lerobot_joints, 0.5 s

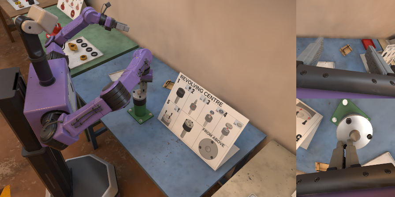R joints 124 4 64 80 101 92 145, 488 44 979, 0 0 -100, -95 32 0, 9. L joints 143 110 73 130 65 72 16, 472 400 1153, 90 -18 -39, -3 -93 35, 94. Torso joints 681. Base. Camera 282 -899 1883, 17 68 -71, 97 -25 -1
{"right_j1.pos": 123.5, "right_j2.pos": 4.1, "right_j3.pos": 64.0, "right_j4.pos": 80.0, "right_j5.pos": 100.7, "right_j6.pos": 91.6, "right_j7.pos": 145.2, "right_grip.pos": 9, "left_j1.pos": 143.1, "left_j2.pos": 110.3, "left_j3.pos": 73.2, "left_j4.pos": 130.1, "left_j5.pos": 64.8, "left_j6.pos": 72.2, "left_j7.pos": 15.7, "left_grip.pos": 100, "t1.pos": 680.7, "forward.pos": 0.0, "left.pos": 0.0, "turn_left.pos": 0.0}

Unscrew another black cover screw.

{"right_j1.pos": 121.3, "right_j2.pos": 5.3, "right_j3.pos": 66.9, "right_j4.pos": 80.2, "right_j5.pos": 96.7, "right_j6.pos": 93.7, "right_j7.pos": 73.0, "right_grip.pos": 0, "left_j1.pos": 143.1, "left_j2.pos": 110.4, "left_j3.pos": 73.2, "left_j4.pos": 130.1, "left_j5.pos": 64.9, "left_j6.pos": 72.2, "left_j7.pos": 15.7, "left_grip.pos": 100, "t1.pos": 680.8, "forward.pos": 0.0, "left.pos": 0.0, "turn_left.pos": 0.0}
